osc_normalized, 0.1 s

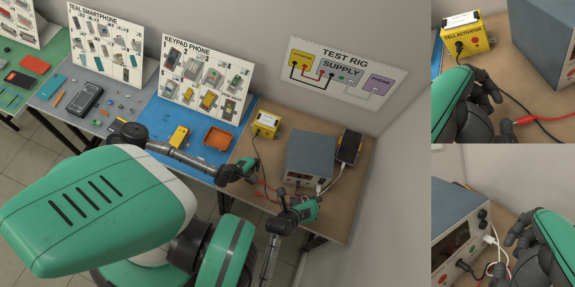R 350 -369 923, 58 13 -80, 40 -90 14, 13, tips 17 27 106, 17 66 108, 7 43 74, -10 41 66, -21 39 59. L 394 -181 853, 1 -44 -90, -100 -3 0, 12, tips 18 -28 106, 18 -66 108, 6 -43 74, -10 -40 66, -21 -39 60. Base. Camera -41 -231 1988, 40 20 -89, 38 -92 -4

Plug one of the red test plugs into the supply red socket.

[0.000, 0.000, 0.000, 0.000, 0.000, 0.000, 0.73, 0.000, 0.000, 0.000, 0.000, 0.000, 0.000, 0.000, 0.000, 0.000, 0.000, 0.000, 0.000, 0.000, 0.000, 0.000, -0.002, -0.020, -0.041, 0.000, 0.000, 0.000, 0.75, 0.000, 0.000, 0.000, 0.000, 0.000, 0.000, 0.000, 0.000, 0.000, 0.000, 0.000, 0.000, 0.000, 0.000, 0.000, 0.000, 0.000, 0.000]
